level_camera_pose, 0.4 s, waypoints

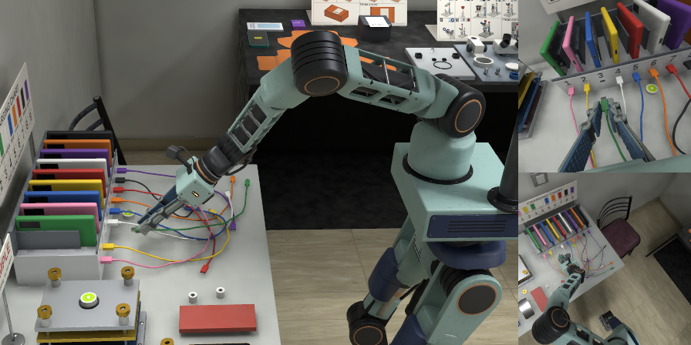R -220 963 1313, -71 70 -8, -12 -1 99, 15. Base. Camera 1041, 2 53 85, 100 -4 0
R445741578429570492488499599015 B500500500

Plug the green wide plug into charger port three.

R435744578429570495492499600000
